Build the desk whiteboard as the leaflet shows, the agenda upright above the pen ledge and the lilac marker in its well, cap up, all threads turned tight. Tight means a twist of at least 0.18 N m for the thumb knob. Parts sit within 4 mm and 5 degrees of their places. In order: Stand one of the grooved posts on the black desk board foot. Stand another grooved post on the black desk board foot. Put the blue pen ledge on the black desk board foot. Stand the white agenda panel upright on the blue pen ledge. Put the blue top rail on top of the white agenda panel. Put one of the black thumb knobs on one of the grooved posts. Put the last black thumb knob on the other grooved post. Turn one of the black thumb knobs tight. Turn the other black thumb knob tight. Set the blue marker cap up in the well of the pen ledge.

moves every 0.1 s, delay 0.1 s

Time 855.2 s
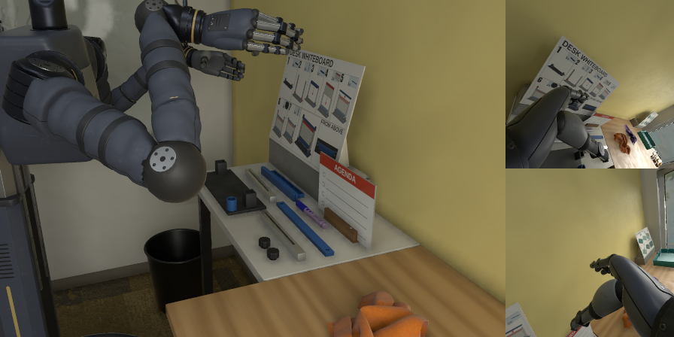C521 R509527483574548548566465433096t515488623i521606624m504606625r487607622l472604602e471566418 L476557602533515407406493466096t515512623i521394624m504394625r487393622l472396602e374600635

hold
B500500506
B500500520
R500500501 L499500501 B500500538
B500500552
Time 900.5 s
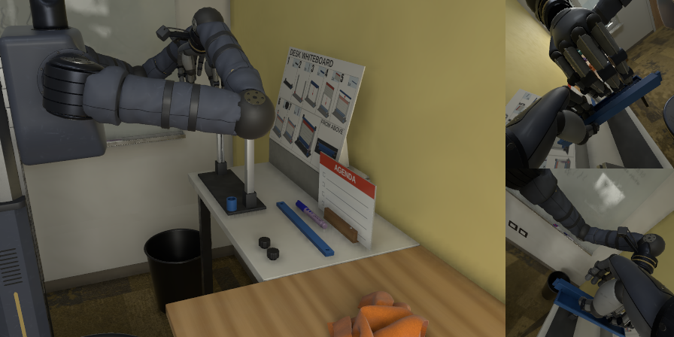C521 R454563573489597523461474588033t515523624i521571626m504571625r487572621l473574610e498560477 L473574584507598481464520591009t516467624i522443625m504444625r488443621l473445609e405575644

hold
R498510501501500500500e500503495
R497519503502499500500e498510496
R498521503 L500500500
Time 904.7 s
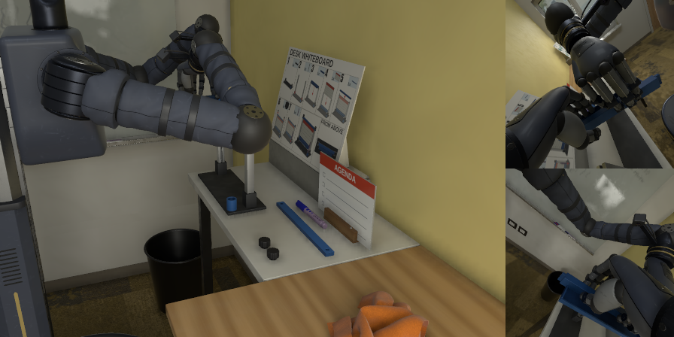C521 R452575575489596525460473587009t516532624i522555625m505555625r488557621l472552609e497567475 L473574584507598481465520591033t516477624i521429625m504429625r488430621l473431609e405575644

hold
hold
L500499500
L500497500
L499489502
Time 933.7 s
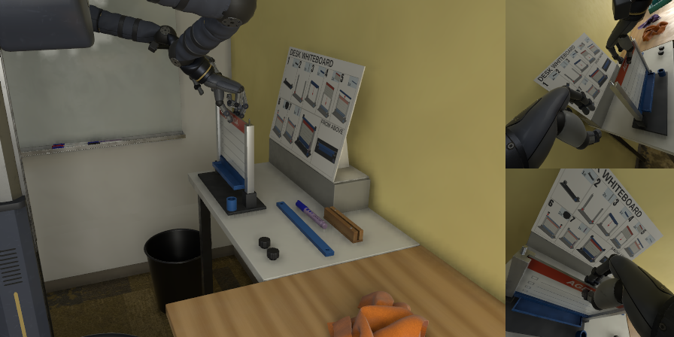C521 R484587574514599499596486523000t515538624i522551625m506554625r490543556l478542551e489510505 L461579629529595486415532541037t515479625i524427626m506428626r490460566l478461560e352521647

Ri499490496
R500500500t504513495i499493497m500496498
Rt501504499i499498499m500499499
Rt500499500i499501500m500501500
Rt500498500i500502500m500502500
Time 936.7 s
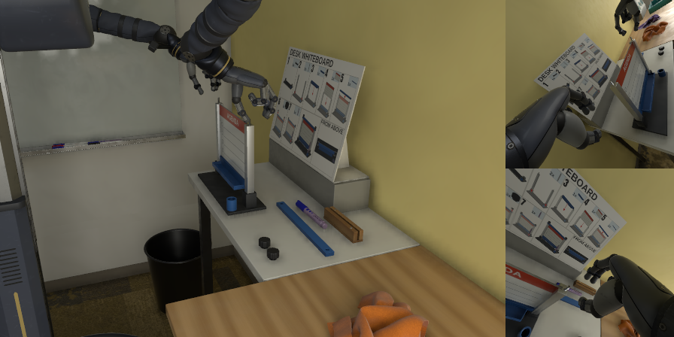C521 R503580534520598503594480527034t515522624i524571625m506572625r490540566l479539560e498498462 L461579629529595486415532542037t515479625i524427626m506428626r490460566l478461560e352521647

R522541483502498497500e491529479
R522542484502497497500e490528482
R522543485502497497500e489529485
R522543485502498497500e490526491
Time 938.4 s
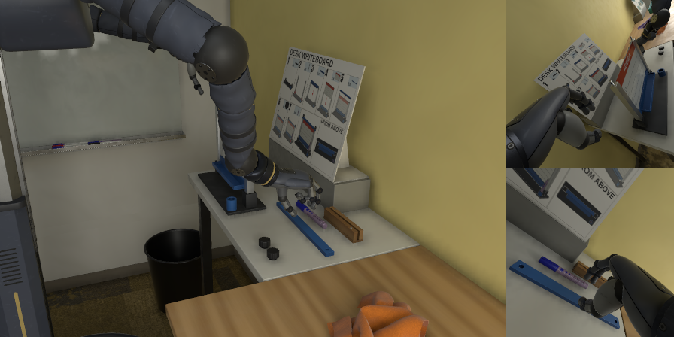C521 R529629517530595512589468533034t515522624i524571625m506572625r490540566l479539560e486529453 L461579629529595486415532542037t515479625i524427626m506428626r490460566l478461560e352521647

R502513501494499515500
R503515502493500517500
R503515501494500516500
R501516501496500511500e501502514
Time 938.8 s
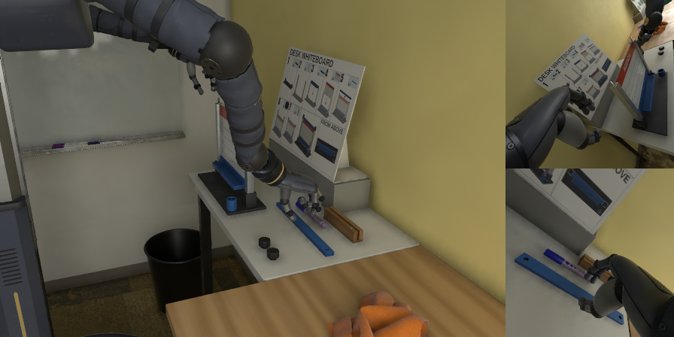C521 R529634517513599505592486536034t515522624i524571625m506572625r490540566l479539560e488526457 L461579629529595486415532542037t515479625i524427626m506428626r490460566l478461560e352521647

R500516501498500506500e496509510
R499510500
hold
R500502499
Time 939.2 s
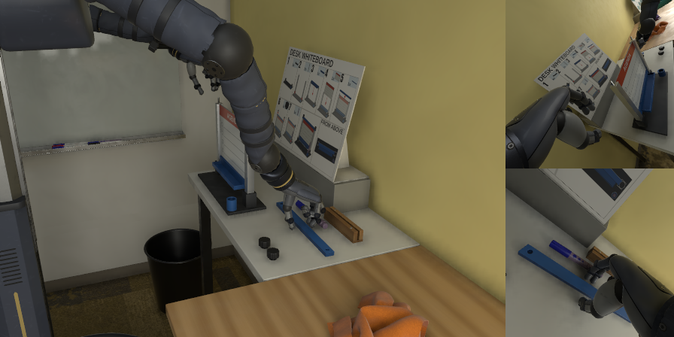C521 R529639517502600501593498536034t515522624i524571625m506572625r490540566l479539560e488528462 L461579629529595486415532542037t515479625i524427626m506428626r490460566l478461560e352521647

hold
Rt500503500i500497500m500496500
Rt500504500i500496500m500495500
Ri500496500m500495500
Rt500504500i500496500m500495500
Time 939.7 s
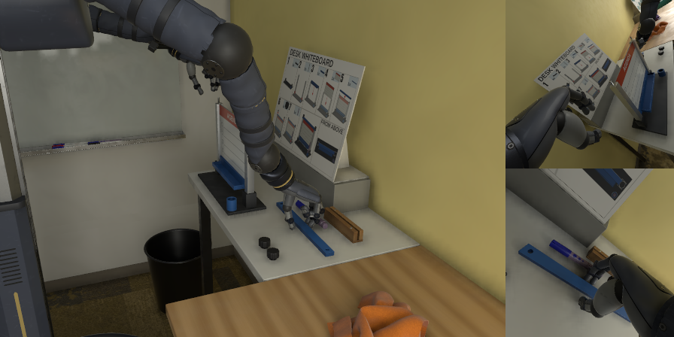C521 R529639517502600501593498536030t515523624i524568625m506568625r490540566l479539560e488528462 L461579629529595486415532542037t515479625i524427626m506428626r490460566l478461560e352521647

Rt500505500i500496500m500495500
Ri500496500m500495500
Rt500506500i500496500m500495500
Rt500507500i500495500m500495500
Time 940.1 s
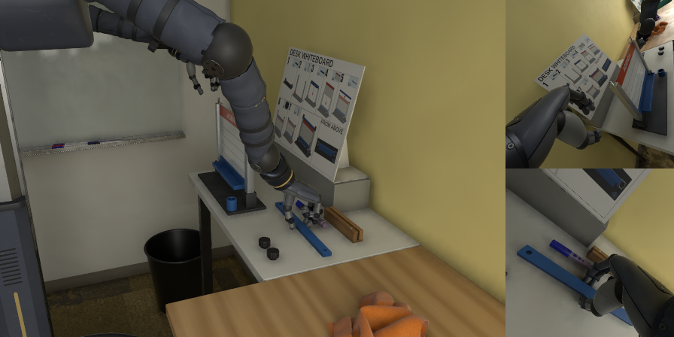C521 R529639517502600501593498536023t515524625i524563625m506562625r490540566l479539560e488528462 L461579629529595486415533542037t515479625i524427626m506428626r490460566l478461560e352521647

Rt500507500i500495500m500494500
Rt500503499i500495500m500500499
Rt500507499i500499500m500498499
Rt500513497i499498499m499495498r500501499l500501499
Rt501519495i499495498m499493497r500500497l500500497
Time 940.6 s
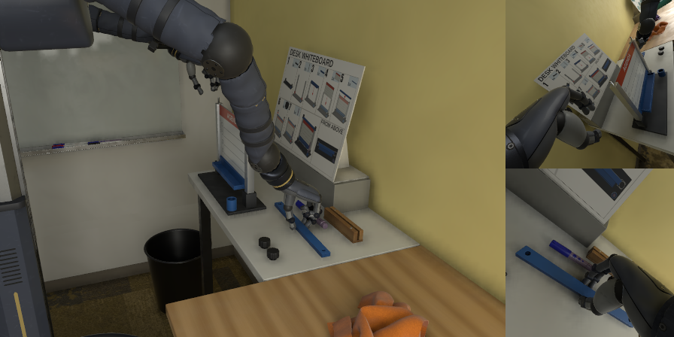C521 R529639517501600501593498536019t515525625i524559626m507559625r490540566l479539560e488528462 L461579629529595486415533542037t515479625i524427626m506428626r490460566l478461560e352521647

Rt501520495i499494498m499492497
R501501500r500500497l501500497
R501497500r500500497
R501491500t501518495i498493497m500492496r500500497l501501498
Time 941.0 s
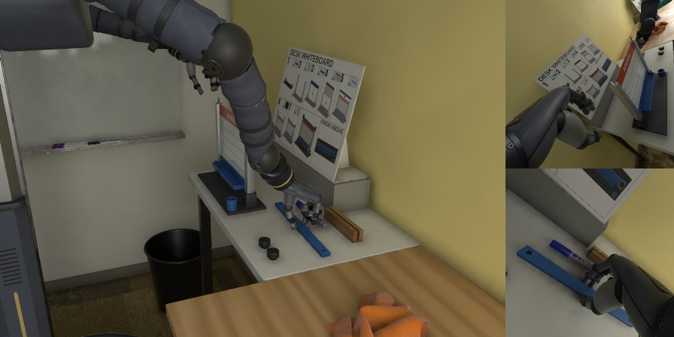C521 R529639517502600501593498536017t515527625i524559626m506559626r490540562l479539556e488528462 L461579629529595486415532542037t515479625i524427626m506428626r490460566l478461560e352521647

R500482500t501517495r500500497l500500498
R500476499
R500483499r500501497l500500498
R500494500
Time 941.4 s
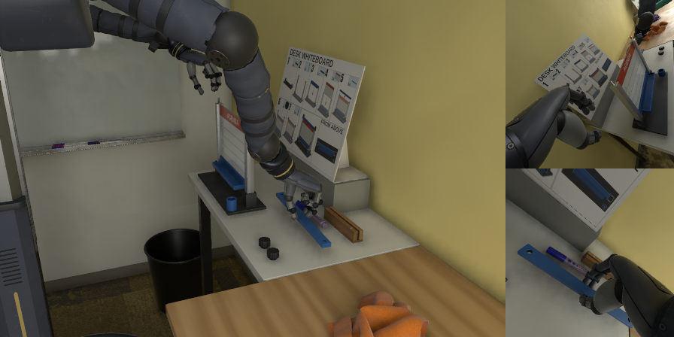C521 R529631517502600501593498536017t515527625i523560625m506559626r491540559l479539554e490522458 L461579629529595486415532542037t515479625i524427626m506428626r490460566l478461560e352521647

hold
Rr499501499l500501499
hold
hold
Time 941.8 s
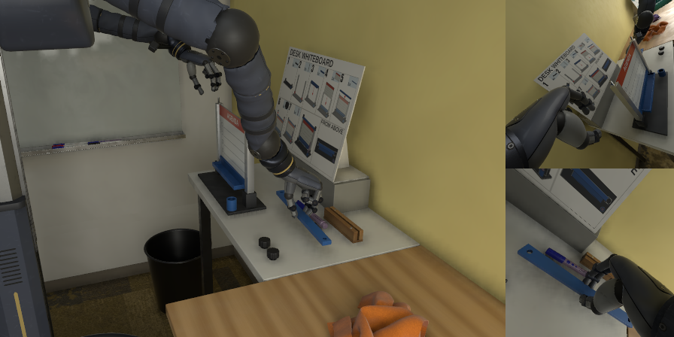C521 R529631517502600501593498536017t515527625i523560625m506559626r490541557l479541552e490522458 L461579629529595486415532541037t515479625i524427626m506428626r490460566l478461560e352521647

R498489502r500501499l500501499e505490500
R497477504
R495465507499499500500
R493457509499499501500e505476484
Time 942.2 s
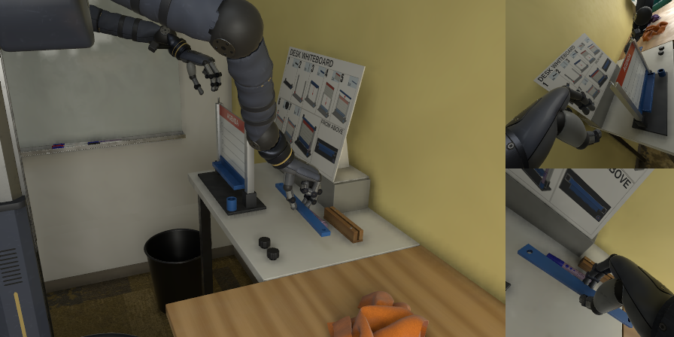C521 R528622519502600501593498537017t515527625i523560625m506559626r490542556l478542551e493515456 L461579629529595486415532542037t515479625i524427626m506428626r490460566l478461560e352521647

R492452510e504475483
R491452510e505472488
R490453512e506471495
R489455515499499501500
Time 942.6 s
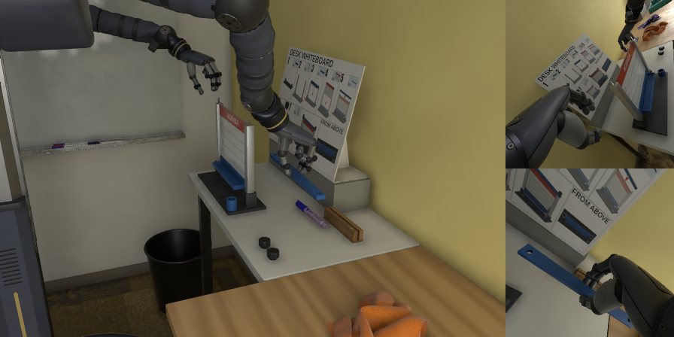C521 R524601524502600501593498537017t515527625i523560625m506559626r490542556l478542551e495504450 L461579629529595486415532542037t515479625i524427626m506428626r490460566l478461560e352521647

R486457519
R483458521
R480461524500499500500e505482512
R478464526e506481519
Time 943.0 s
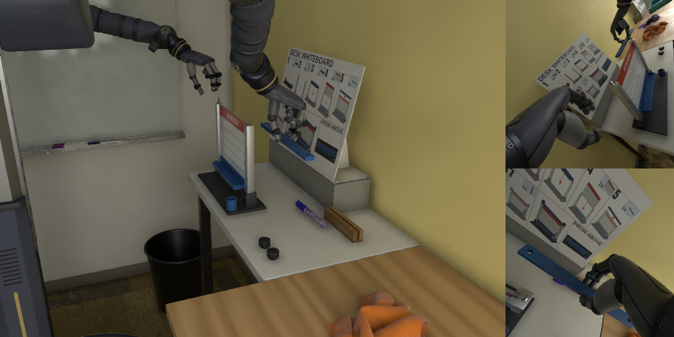C521 R516583533501600500593499538017t515527625i523560625m506559626r490542556l478542551e497495452 L461579629529595486415532542037t515479625i524427626m506428626r490460566l478461560e352521647

R476468529499499501500
R474471531
R473474533
R473477535e504490535
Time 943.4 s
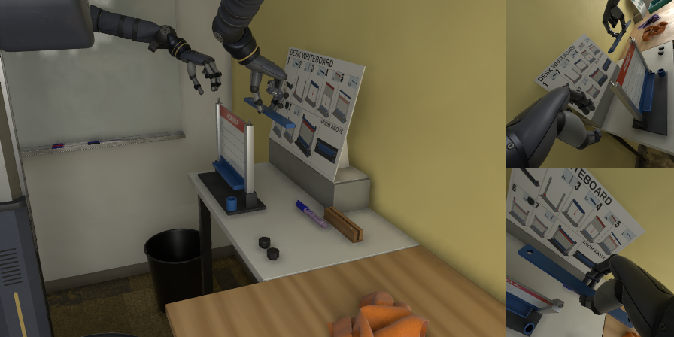C521 R506571544501600499592500539017t515527625i523560625m506559626r490542556l478542551e499490460 L461579629529595486415532542037t515479625i524427626m506428626r490460566l478461560e352521647

R471483536e502492540
R471490538500499501500e499499543
R473501539e496508545
R474511537499499501500e494514543
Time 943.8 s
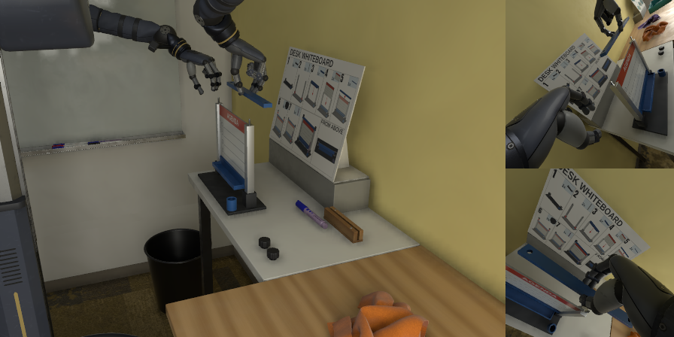C521 R492565563500600499592500539017t515527625i523560625m506559626r490542556l478542551e499489483 L461579629529595486415532542037t515479625i524427626m506428626r490460566l478461560e352521647

R479516531e492515538
R485515525500499500500e492512530
R490512515
R495508507
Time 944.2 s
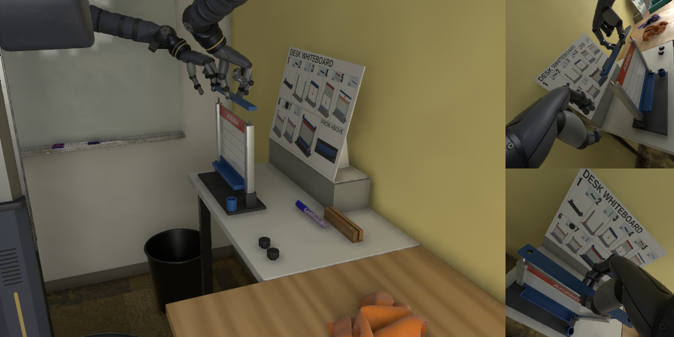C521 R485571573499600498591501541017t515527625i523560625m506559626r490542556l478542551e496493494 L461579629529595485415532541037t515479625i524427626m506428626r490460566l478461560e352521647

R498505502
R500503499t500517496r500501500
R500502499
hold
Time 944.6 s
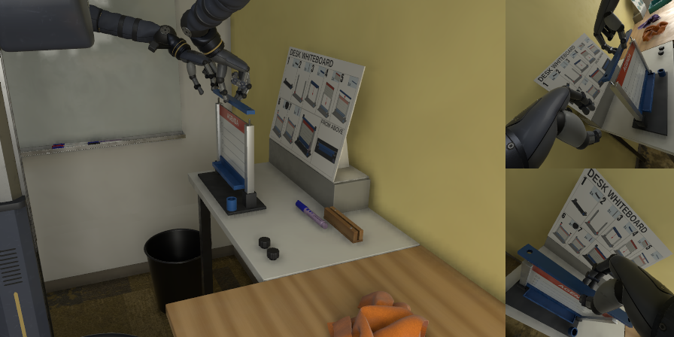C521 R485573574499600498591501541017t515527625i523560625m506559626r490542556l478542551e495496497 L461579629529595486415532542037t515479625i524427626m506428626r490460566l478461560e352521647

hold
R500499500
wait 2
R500502499501500498500
R500505499502501496500
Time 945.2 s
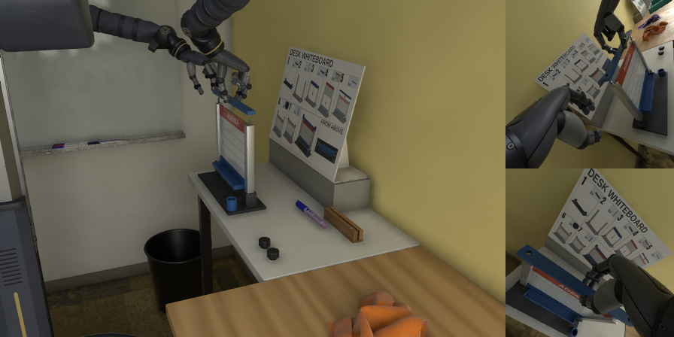C521 R485573574500600498591501541017t515527625i523559625m506559626r490543556l478542551e495496497 L461579629529595486415532542037t515479625i524427626m506428626r490460566l478461560e352521647

R500505499
R500503500
R501502500
R500503499
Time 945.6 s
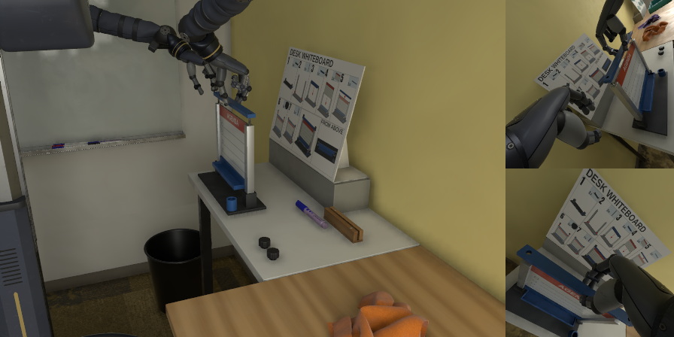C521 R485575574503600500592497540017t515527625i523559625m506559626r490543556l478542551e495498497 L461579629529595486415532542037t515479625i524427626m506428626r490460566l478461560e352521647

R500505499
R500506500
R500505500
R499503500
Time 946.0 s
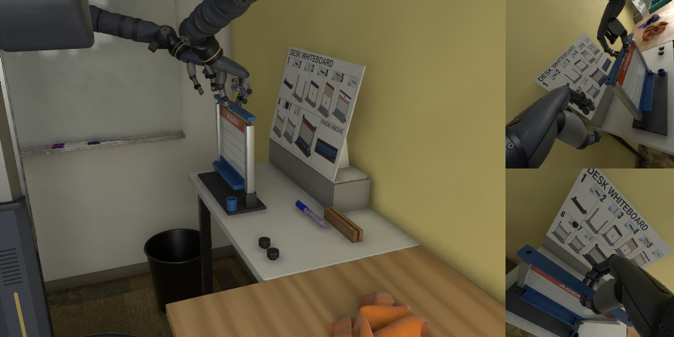C521 R485578574503600500592497540017t515527625i523559625m506559626r490543556l478542551e494499497 L461579629529595486415532542037t515479625i524427626m506428626r490460566l478461560e352521647

hold
hold
R500500499
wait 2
R500500500
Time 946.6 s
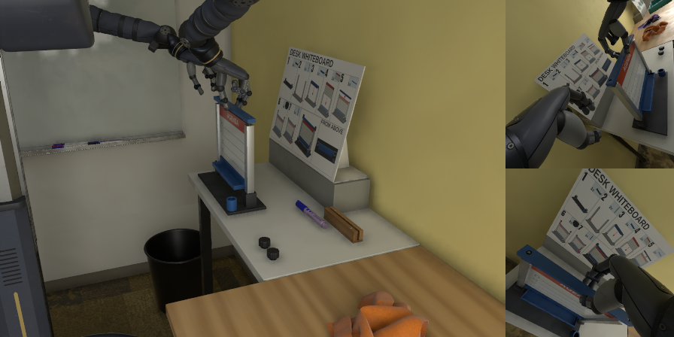C521 R485578574503600500592497540017t515527625i523559625m506559626r490543556l478542551e494499497 L461579629529595486415532542037t515479625i524427626m506428626r490460566l478461560e352521647

R500502500
R500506500
R500507500
hold
hold
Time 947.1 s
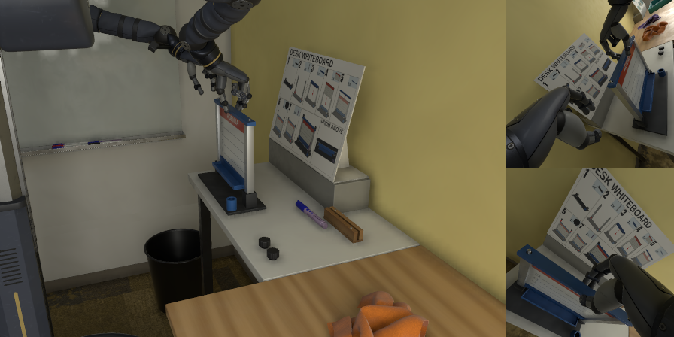C521 R485580574503600500592498540017t515527625i523559625m506559626r490543556l478542551e494501497 L461579629529595486415532542037t515479625i524427626m506428626r490460566l478461560e352521647

hold
Rt500509498i500497499m500496498
Rt499500500i500499500m500499500
Rt500498500i500501500m500501500
Rt500497500i500503500m500503500
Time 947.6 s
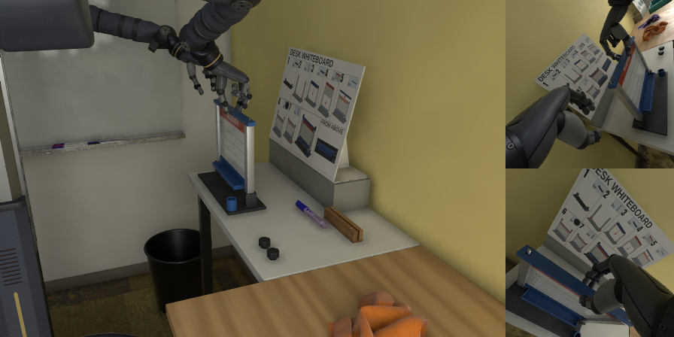C521 R485580574503600500592497540019t514526625i523560625m506560626r490543556l478542551e494501497 L461579629529595486415532542037t515479625i524427626m506428626r490460566l478461560e352521647

Rt500497500i500504500m500504500
Rt500494499i500508500m500510499r500499502l500499501
Ri500510500m500511499r500498504l500499504
Rt501497499m500508500r500499503l500499503
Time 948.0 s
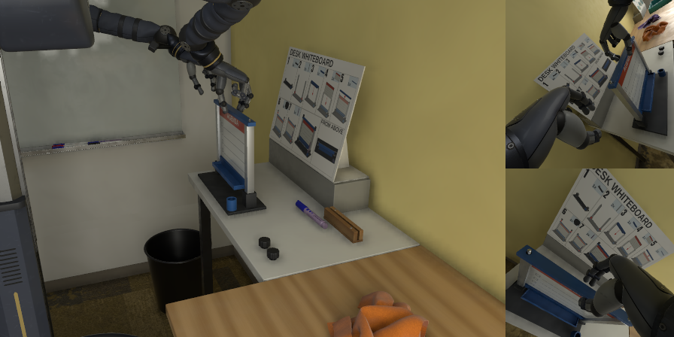C521 R485580574503600500592497540031t514521625i523567625m506567625r490542557l478541552e494501497 L461579629529595486415532542037t515479625i524427626m506428626r490460566l478461560e352521647

Rt501500500r500499506l501499505
Ri500502500r500499505l501499504
Rt500501500r500499505l501499504
Rl500500502
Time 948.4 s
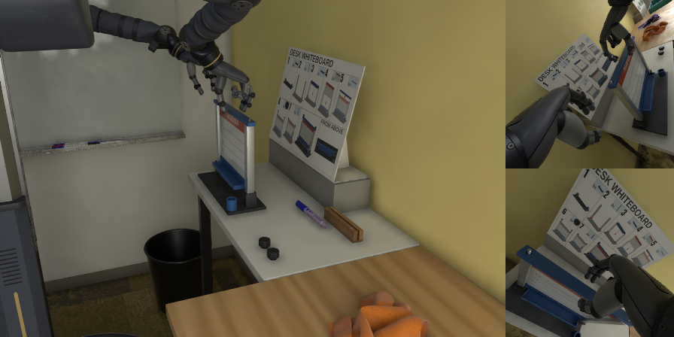C521 R485580574503600500592497540038t515520625i523573625m507573625r490540564l479539558e494501497 L461579629529595486415532542037t515479625i524427626m506428626r490460566l478461560e352521647

hold
hold
R500495500e500495502
R500488500e501490501
R500484500e502489499
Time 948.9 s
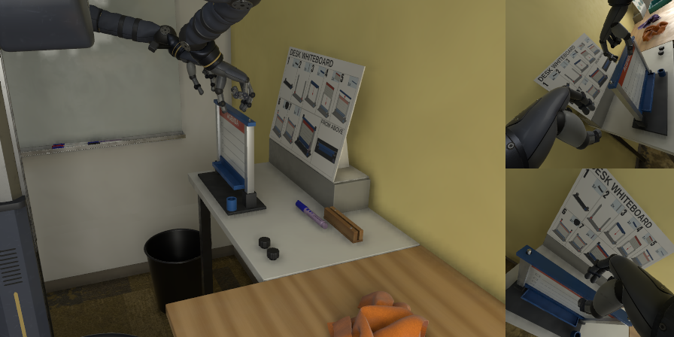C521 R485580574503600500592497540038t515520624i523573625m507573625r490540566l479539559e494500497 L461579629529595486415532542037t515479625i524427626m506428626r490460566l478461560e352521647

R500485499e502491498
R500489499
hold
hold
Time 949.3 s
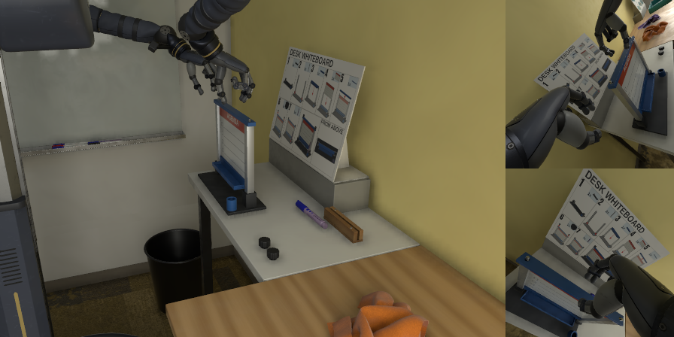C521 R485574574503600500592497540038t515520624i523573625m507573625r490540566l479539559e495496497 L461579629529595486415532541037t515479625i524427626m506428626r490460566l478461560e352521647

hold
R499496497 L493500519
R497493490500500499500 L488500534
R493494473501499499500 L491500525500500499500
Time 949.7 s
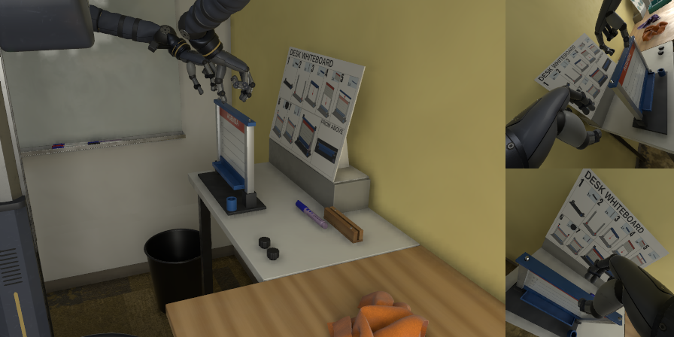C521 R485573573503600500592497540038t515520624i523573625m507573625r490540566l479539559e495496496 L460579632529595486415532542037t515479625i524427626m506428626r490460566l478461560e351521647

R489498457501498499500e508495468 L497500508
R488500449501498499500e507495465
R489502447501498499500e505498463
R492508448501497499500e503502459
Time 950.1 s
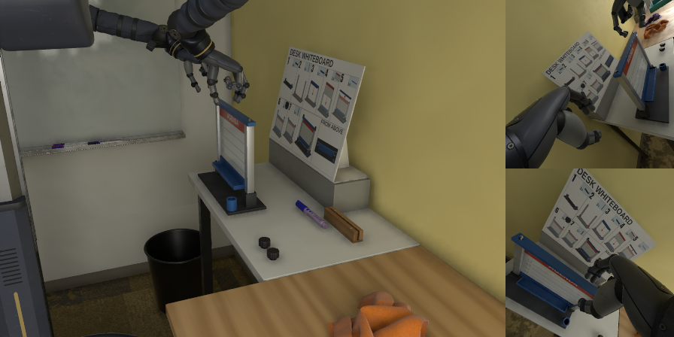C521 R481571558505600501591495542038t515520624i523573625m507573625r490540566l479539559e498494484 L458579639530594486415533542037t515479625i524427626m506428626r490460566l478461560e349520647

R496514451501495498500e501504455
R502521454501494498500e496514447
R507526457502493497500e488527436
R512531460503492497500e480530431
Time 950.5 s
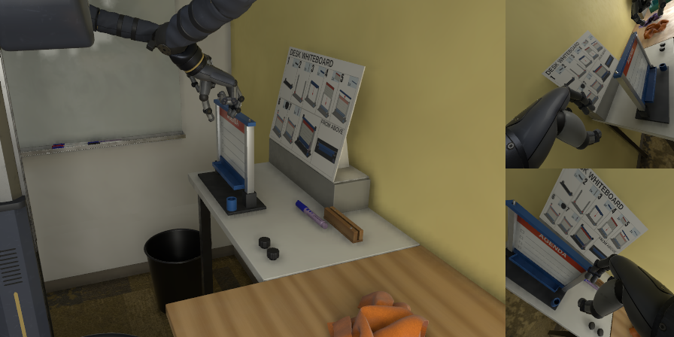C521 R480577536508600504587491548038t515520624i523573625m507573625r490540566l479539559e499497463 L458579639530594486415533542037t515479625i524427626m506428626r490460566l478461560e349520647

R515535462503492497500e473528434
R518537466503492496500e471522444
R520538470504492495500e472517455
R521538472504491496500e476511466
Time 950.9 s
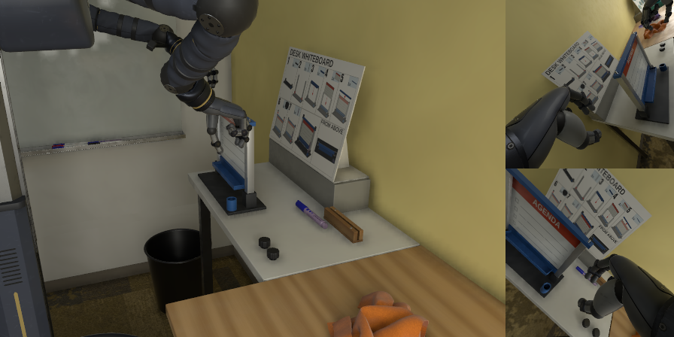C521 R486592519512599509580485558038t515520624i523573625m506573625r490540566l479539559e488508436 L458578638530594486415533542037t515479625i524427626m506428626r490460566l478461560e349520647

R521539472503491496500e482509478
R521539472504492496500e486509485 L500500500
R521539471504492496500e487512489
R521539471504491496500e487516493
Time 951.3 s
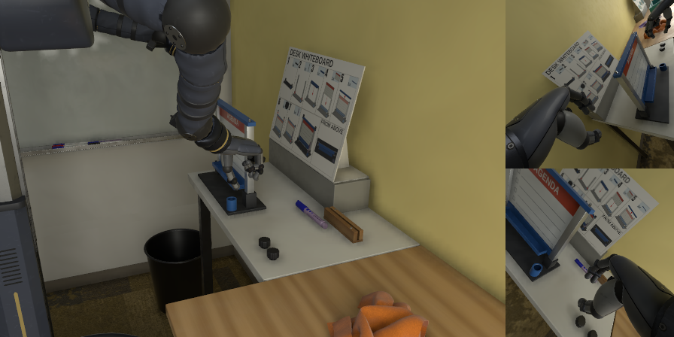C521 R495609507516597516571477567038t515520624i523573625m506573625r490540566l479539559e480513425 L458579639530594486415533542037t515479625i524427626m506428626r490460566l478461560e349520647

R520537473503491496500e489517497
R516530478502493497500e493516502
R511521485502495498500e497511504
R506511492
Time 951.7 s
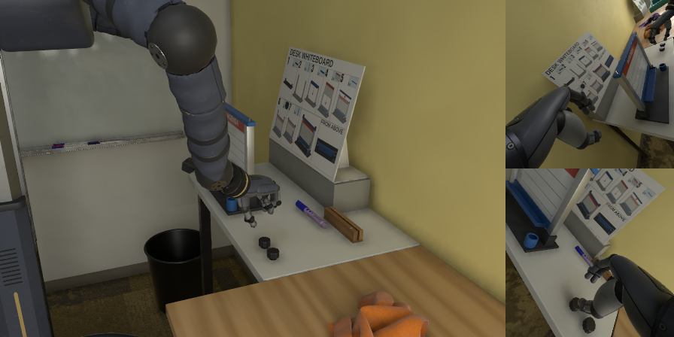C521 R504626495519595523560470574038t515520624i523573625m506573625r490540566l479539559e475521424 L458579638530594486415533542037t515479625i524427626m506428626r490460566l478461560e349520647

hold
R500499500500500499500
hold
R500501501499500501500
